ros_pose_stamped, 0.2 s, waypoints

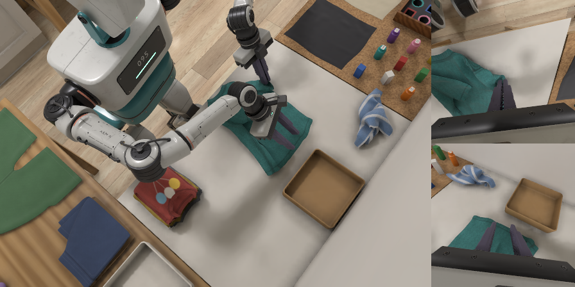R 607 68 57, 59 13 -80, 21 -98 0, 40. L 425 230 29, 37 -5 -93, 20 98 2, 3. Base. Camera 692 -330 1065, -26 25 -93, 85 52 -10
right_pose: {position: {x: 0.6068, y: 0.0679, z: 0.0566}, orientation: {x: -0.943, y: -0.099, z: -0.315, w: 0.035}}
right_gripper: {position: 0.0400}
left_pose: {position: {x: 0.4254, y: 0.2297, z: 0.0293}, orientation: {x: 0.099, y: 0.977, z: -0.007, w: 0.190}}
left_gripper: {position: 0.0032}
base: {forward: 0.0000, left: 0.0000, turn_left: 0.000}

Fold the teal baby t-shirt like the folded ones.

right_pose: {position: {x: 0.6134, y: 0.1017, z: 0.0575}, orientation: {x: -0.939, y: -0.115, z: -0.320, w: 0.044}}
left_pose: {position: {x: 0.4254, y: 0.2296, z: 0.0293}, orientation: {x: 0.099, y: 0.977, z: -0.008, w: 0.190}}
left_gripper: {position: 0.0020}
base: {forward: -0.0001, left: 0.0000, turn_left: 0.000}
